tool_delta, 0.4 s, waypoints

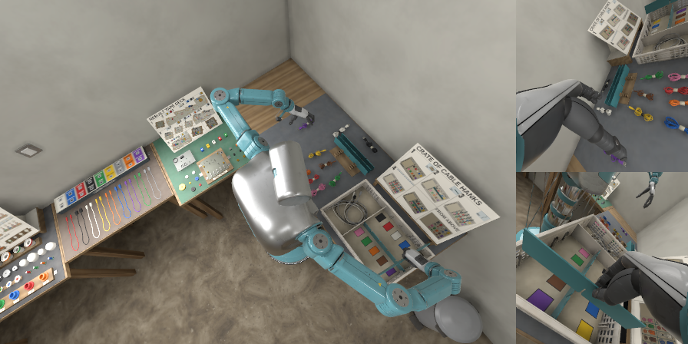R 480 1301 53, 2 100 5, -50 -3 87, 0, tips 15 39 124, 19 52 125, 4 53 124. L 38 1142 748, 0 100 0, -100 0 9, 96, tips 15 12 123, 21 -106 124, 4 -106 125. Base. Camera 1450, -16 91 38, 98 17 0

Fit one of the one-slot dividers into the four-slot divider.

R503500509500500500501t501514495i501489495m501496498 L500500500 B500500500
